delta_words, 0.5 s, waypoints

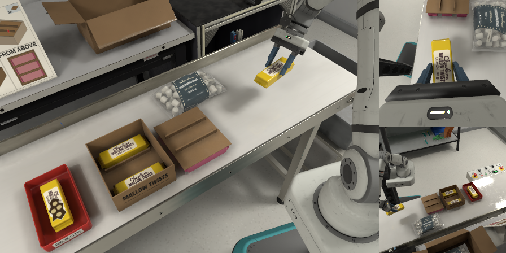R 267 639 813, -43 82 -38, -66 1 75, 51. Base. Camera 784, -4 75 66, 100 5 0

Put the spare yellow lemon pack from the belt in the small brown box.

R left 111 up 3 near 69 cw 2 close 4 B500500500
